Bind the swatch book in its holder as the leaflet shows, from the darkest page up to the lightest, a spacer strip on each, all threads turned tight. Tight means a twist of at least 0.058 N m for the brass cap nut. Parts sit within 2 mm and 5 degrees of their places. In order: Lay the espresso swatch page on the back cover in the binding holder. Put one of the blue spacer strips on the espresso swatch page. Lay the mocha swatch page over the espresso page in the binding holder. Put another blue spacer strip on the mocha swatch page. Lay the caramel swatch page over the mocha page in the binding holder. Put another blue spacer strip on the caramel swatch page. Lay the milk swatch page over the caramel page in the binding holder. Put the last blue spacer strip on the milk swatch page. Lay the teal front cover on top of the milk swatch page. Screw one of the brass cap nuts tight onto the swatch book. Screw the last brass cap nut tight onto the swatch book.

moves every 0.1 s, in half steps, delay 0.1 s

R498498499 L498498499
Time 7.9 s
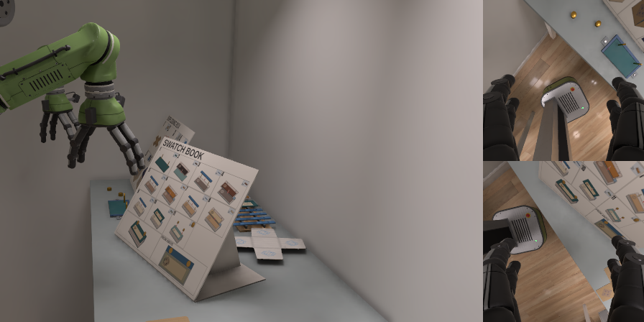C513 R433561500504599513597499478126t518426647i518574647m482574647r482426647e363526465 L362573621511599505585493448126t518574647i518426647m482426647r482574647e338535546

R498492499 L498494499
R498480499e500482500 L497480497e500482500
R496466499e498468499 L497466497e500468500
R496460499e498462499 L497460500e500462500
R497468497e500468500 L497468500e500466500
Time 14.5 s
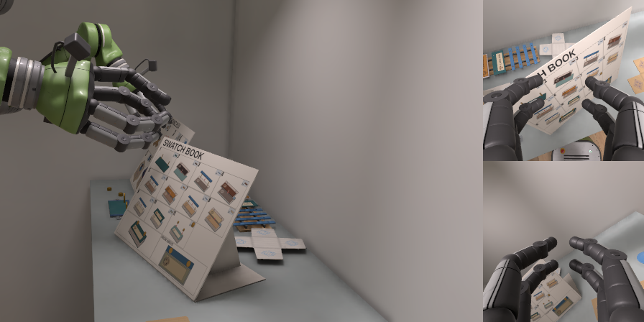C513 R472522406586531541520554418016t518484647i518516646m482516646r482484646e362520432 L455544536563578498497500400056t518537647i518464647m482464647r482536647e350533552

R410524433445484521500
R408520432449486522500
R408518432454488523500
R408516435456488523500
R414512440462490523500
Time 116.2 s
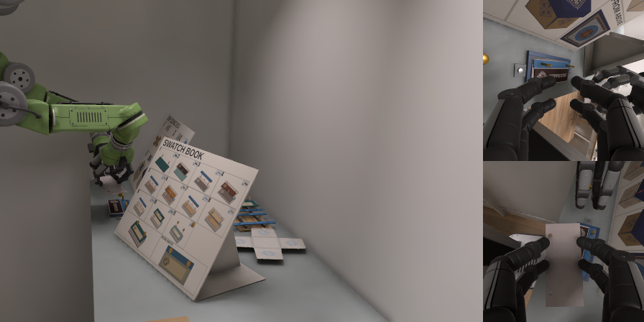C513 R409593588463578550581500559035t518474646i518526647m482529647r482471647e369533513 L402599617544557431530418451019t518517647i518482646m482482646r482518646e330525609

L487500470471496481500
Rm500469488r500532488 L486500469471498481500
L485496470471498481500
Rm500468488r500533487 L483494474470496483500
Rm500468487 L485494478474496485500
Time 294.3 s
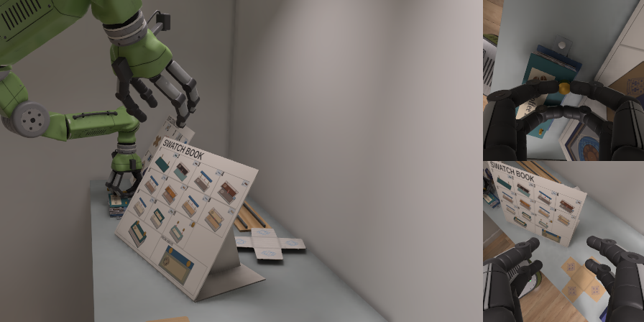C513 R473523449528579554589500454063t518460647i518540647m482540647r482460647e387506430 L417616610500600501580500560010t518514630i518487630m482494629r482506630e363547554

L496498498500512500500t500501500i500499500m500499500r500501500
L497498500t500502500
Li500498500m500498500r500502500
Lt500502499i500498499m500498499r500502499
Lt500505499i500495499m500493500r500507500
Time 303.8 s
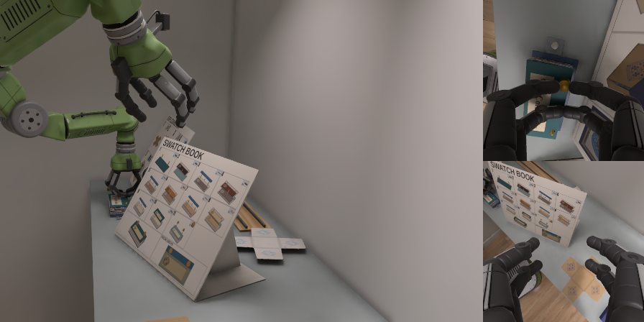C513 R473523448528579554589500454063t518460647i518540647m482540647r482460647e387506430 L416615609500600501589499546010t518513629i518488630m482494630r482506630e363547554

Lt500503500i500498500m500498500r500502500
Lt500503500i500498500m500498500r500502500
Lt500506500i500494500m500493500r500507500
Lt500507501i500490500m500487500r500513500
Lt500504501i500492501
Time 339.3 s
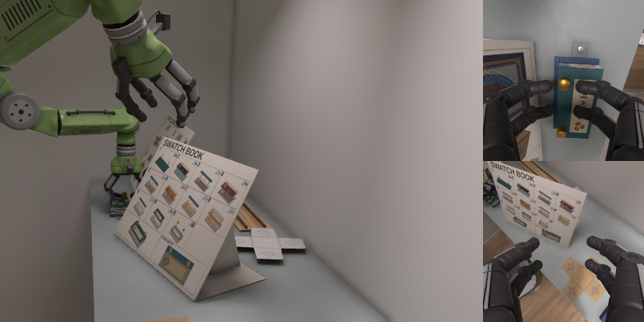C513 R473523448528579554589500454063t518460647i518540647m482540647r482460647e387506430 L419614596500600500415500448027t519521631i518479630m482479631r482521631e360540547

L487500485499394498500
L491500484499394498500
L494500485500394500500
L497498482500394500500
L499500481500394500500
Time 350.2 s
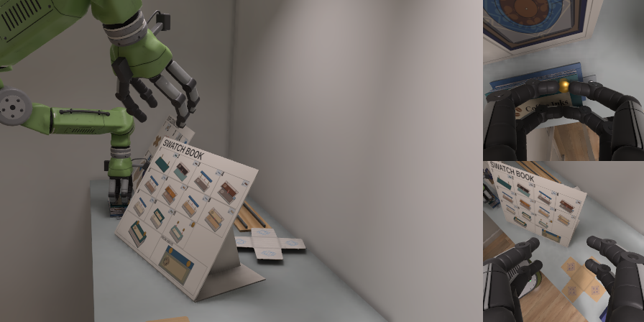C513 R473523448528579554589500454063t518460647i518540647m482540647r482460647e387506430 L417615592500600500499500400010t518513630i518487630m482494629r482506629e357538545

L504500512500594500500
L507500512500594500500
L508500511500596500500
L510500507502594499500
L512500506502594499500
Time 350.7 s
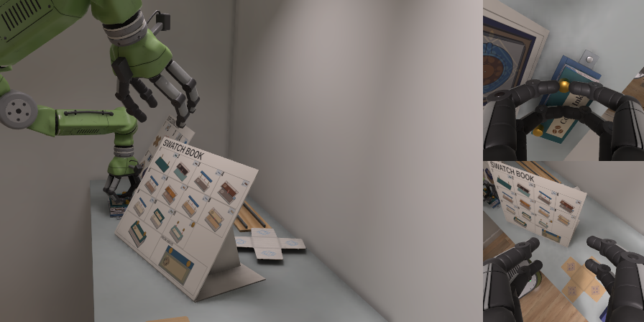C513 R473524448528579554589500454063t518460647i518540647m482540647r482460647e387506430 L419615596500600500422500437010t518513630i518487630m482494629r482506629e360540548

L512502503500594500500
L513502501500592500500
L510500497500578500500
L508500497502560499500t500496498i500507496m500506497r500494497
L503500498502534499500t500499500i500503499m500502499r500498499
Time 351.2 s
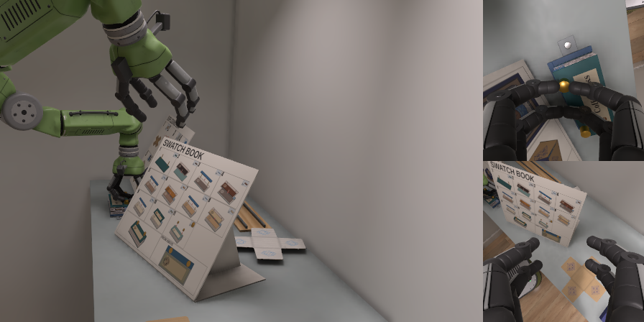C513 R473523448528579554589500454063t518460647i518540647m482540647r482460647e387506430 L422615596500600500402500520010t518513630i518488630m482494629r482506629e362541549

Lt500501500i500499500m500499500r500501500
L499500498500502500500t500501500
Lt500502500i500498500m500498500r500502500
Lt500503500i500497500m500498500r500502500
Lt500506500i500494500m500493500r500507500
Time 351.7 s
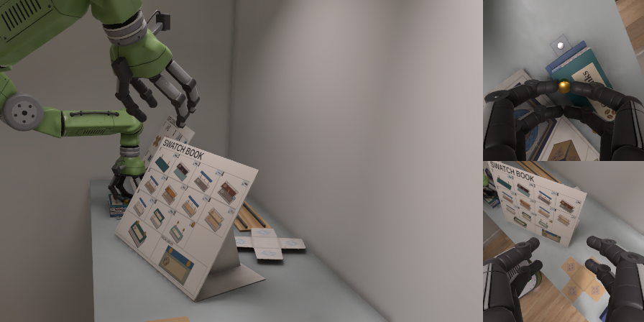C513 R473523448528579554589500454063t518460647i518540647m482540647r482460647e387506430 L423615596500600500405500530014t518515630i518486630m482492630r482508630e362541549

Lt500509500i500492500m500487500r500512500
Lt500505501i500495501m500488501r500511501
Lt500501500i500497500r500508501
hold
hold
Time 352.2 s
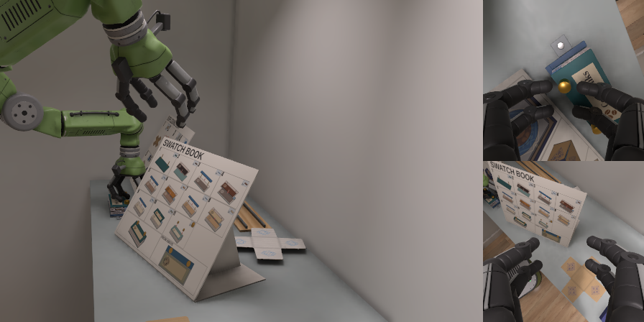C513 R473523448528579554589500454063t518460647i518540647m482540647r482460647e387506430 L423615596500600500405500530028t518522630i518478631m482479630r482521630e362541549

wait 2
L494498502500474500500
L488496501500444500500
L486494501500420500500
L483494500500404500500
L483496497500396500500
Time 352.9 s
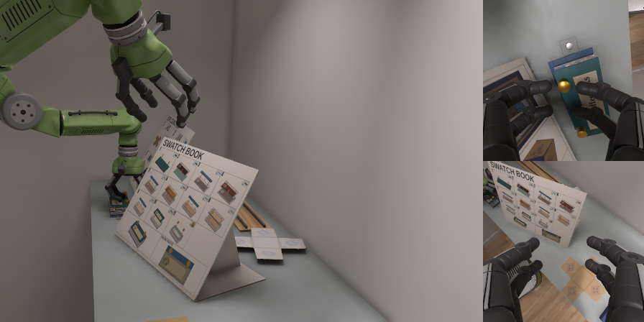C513 R473523449528579554589500454063t518460647i518540647m482540647r482460647e387506430 L421615596500600500400500495027t518522630i518478630m482479631r482521630e361541549

L483500493500394500500
L485500489500394500500
L488500487500394500500
L489500485500394500500e490498490
L493500483499394498500e491500491
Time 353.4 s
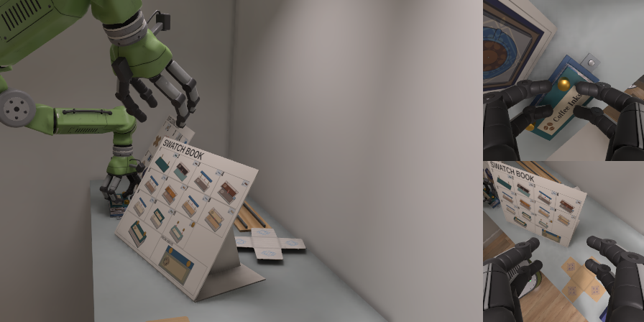C513 R473523448528579554589500454063t518460647i518540647m482540647r482460647e387506430 L417615595500600500449500414027t518522630i518478630m482479631r482521630e358539546

L497498482499394498500e494498492
L500500483500394500500
L504500485500394500500
L507502485500394500500
L508502487500394500500
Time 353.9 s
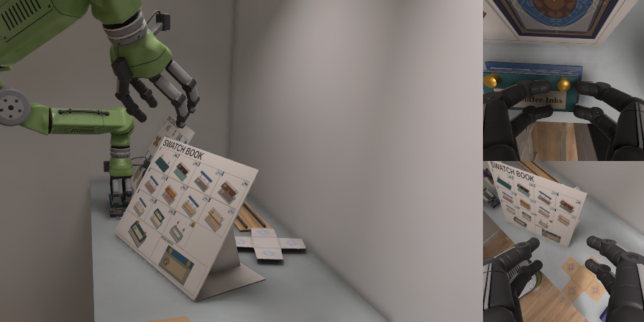C513 R473524448528579554589500454063t518460647i518540647m482540647r482460647e387506430 L417615590500600500543500410027t518522630i518478630m482479631r482521630e357538544

L512502489499396498500
L511500492499412498500
L508502497500432500500t501496500i500503500m500503500r500497500
L504500499500462500500t501494500i500505500m500505500r500495500
L500500500500488500500
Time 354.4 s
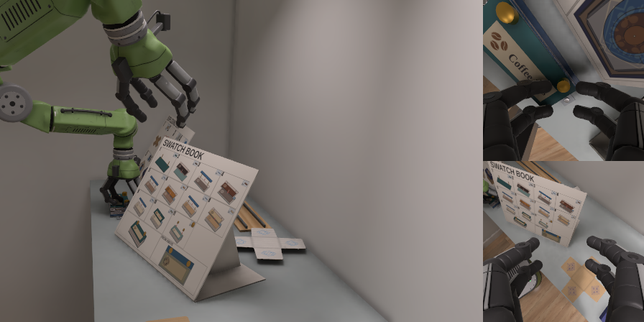C513 R473523448528579554589500454063t518460647i518540647m482540647r482460647e387506430 L420616588500600500596500473026t518521630i518479630m482479631r482521631e358535545

Li500505500m500505500r500495500
Lt500498501i500505500m500505500r500495500
Li500505500m500505500r500495500
L499498498t500497500i500505500m500505500r500495500
Lt500501500i500499500m500505500r500495500
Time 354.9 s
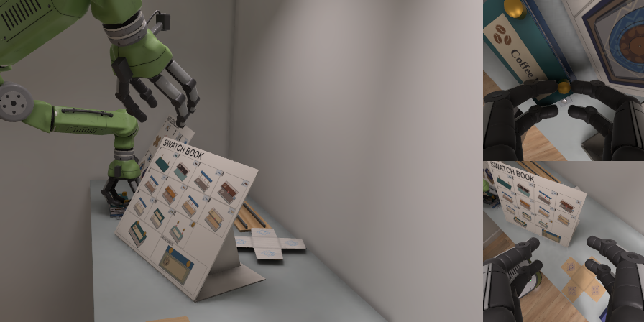C513 R473523448528579554589500454063t518460647i518540647m482540647r482460647e387506430 L420616588500600500598500479014t519515631i518485631m482487631r482513631e359535545

Lm500505500r500495500
Li500499499m500505500r500495500
Lm500505500r500495500
Lt500497499i500505498m500502498r500498498
Lt500494498i500508497m500505496r500495496
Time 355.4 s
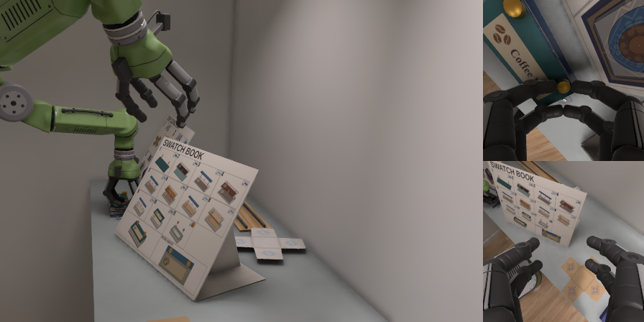C513 R473524448528579554589500454063t518460647i518540647m482540647r482460647e387506430 L420616588500600500598500478016t519516631i518484631m482493631r482507631e359535545

Lt500493496i500511495m500507494r500493494
hold
Lt500493497i500510495m500508496r500492496
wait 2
L496498501500522500500
L491498501500548500500
L488500504500572500500
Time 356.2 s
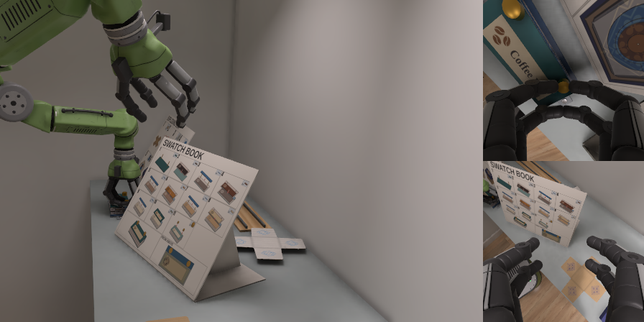C513 R473523448528579554589500454063t518460647i518540647m482540647r482460647e387506430 L420616588500600500596500472010t519513630i518486630m482494630r482506630e358535545

L486500508500586500500
L487498509500592500500
L488500511500594500500
L491500511500596500500
L493498515500594500500e500512503
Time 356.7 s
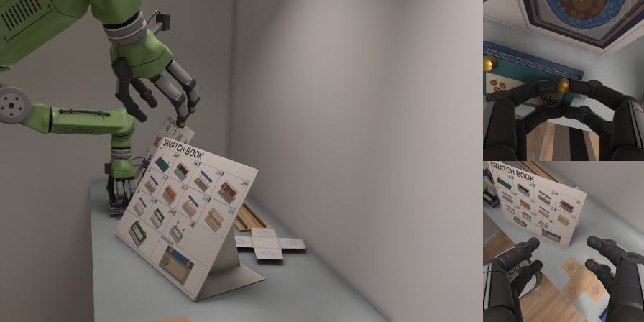C513 R473524448528579554589500454063t518460647i518540647m482540647r482460647e387506430 L417616590500600500549500413010t519513630i518486630m482494630r482506630e357537545

Re504502499 L496500515500594500500e504514505
L499500513500594500500
L502498513500594500500
L505500514502594499500
L507500512502594499500
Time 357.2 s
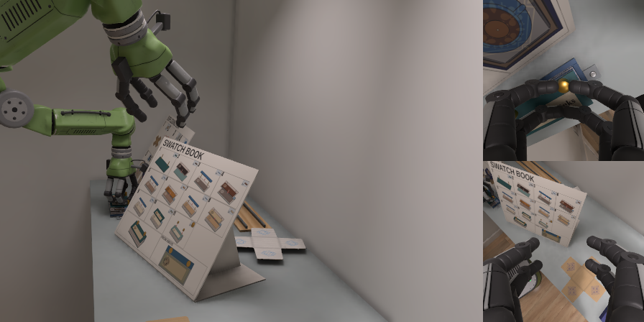C513 R473523448528579554589500455063t518460647i518540647m482540647r482460647e387506430 L417616594500600500465500406010t519513630i518487630m482494630r482506630e358539546

L508498511500594500500
L511498509500594500500
L512500506500594500500
L512500503502594499500
L513500501502592499500
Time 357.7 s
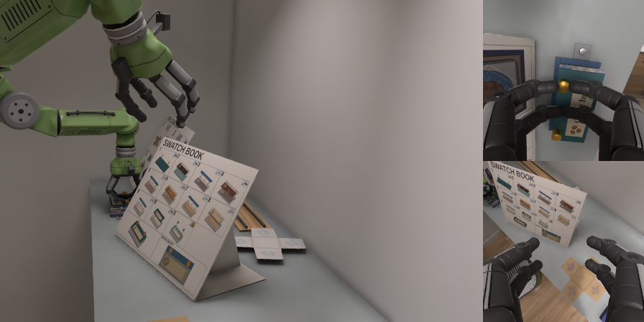C513 R473523448528579554589500454063t518460647i518540647m482540647r482460647e387506430 L420616596500600500406500467010t519513630i518487630m482494630r482506630e361540548

L512500499500578500500
L508500497501560502500t500496498i500508497m500506497r500494497
L503498498500534500500t500498499i500503499m500502499r500498499
L500498497500512500500t500501500i500499500m500499500r500501500
L499500498t500501500
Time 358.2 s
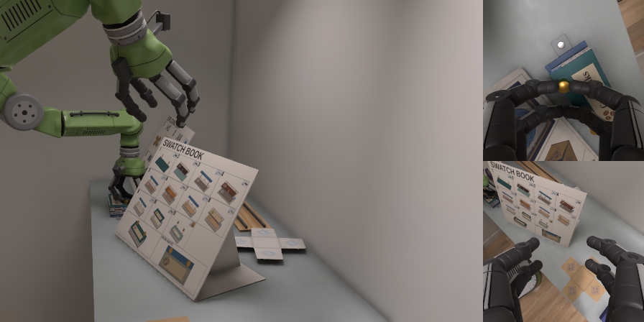C513 R473524449528579554589500454063t518460647i518540647m482540647r482460647e387506430 L423616597500600500404500529011t519514631i518486631m482494630r482506630e363541549

Lt500502500i500498500m500498500r500502500
Lt500502500i500498500m500498500r500502500
Lt500505500i500494500m500493500r500507500
Lt500508500i500492500m500487500r500513500
Lt499505500i500494500
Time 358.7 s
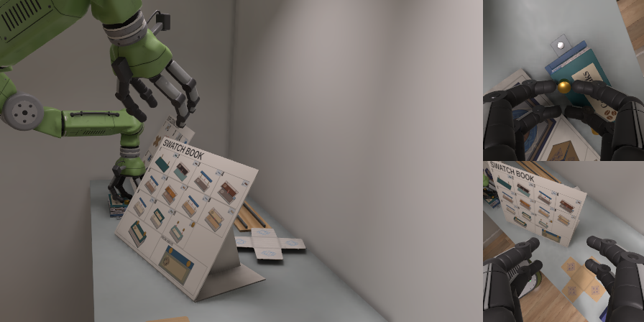C513 R473523448528579554589500454063t518460647i518540647m482540647r482460647e387506430 L423616596500600500404500529020t519518631i518482631m482489630r482511630e363541549

Li500498500
Lt500499500
hold
hold
hold
L493496500500474500500
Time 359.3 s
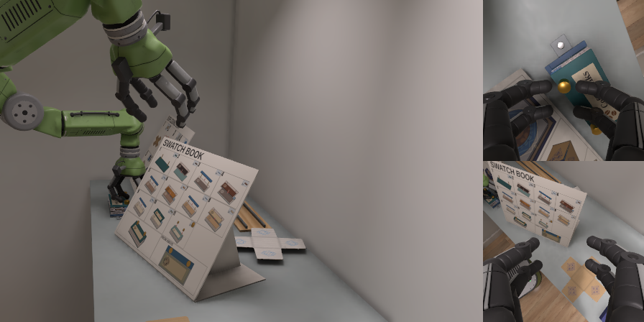C513 R473523448528579554589500454063t518460647i518540647m482540647r482460647e387506430 L423616596500600500404500529027t519521631i518478631m482479630r482521630e363541549

L488494501500446500500
L486494501500420500500
L484494499500404500500
L482496496500396500500
L484498495500394500500e489498491
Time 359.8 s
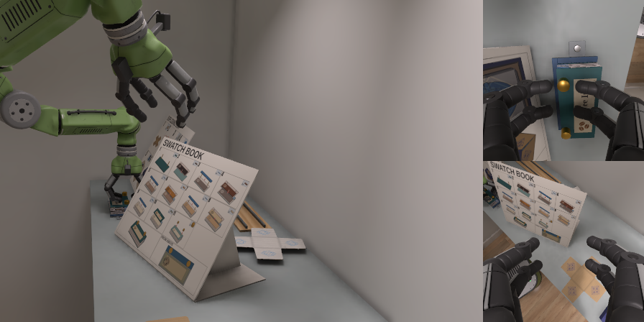C513 R473523449528579554589500454063t518460647i518540647m482540647r482460647e387506430 L420615596500600500406500466027t519521631i518478631m482479630r482521630e361540548

L486500491500394500500e487500489
L488498487500394500500e487498489
L489498485500394500500
L494500485500396500500
L495500484500396500500
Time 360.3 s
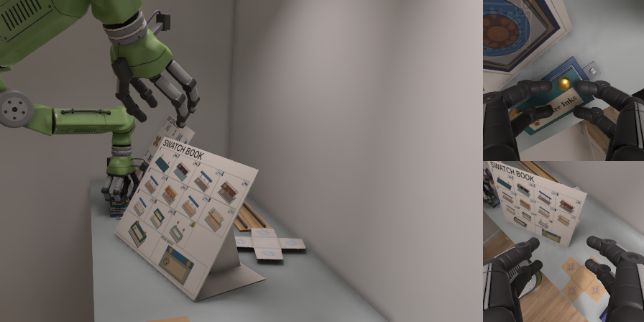C513 R473524448528579554589500454063t518460647i518540647m482540647r482460647e387506430 L417615593500600500476500403027t519521631i518478631m482479630r482521630e358539546

L500498483500394500500
L503500483499394498500
L507502485500394500500
L509502486500394500500
L512502489500398500500
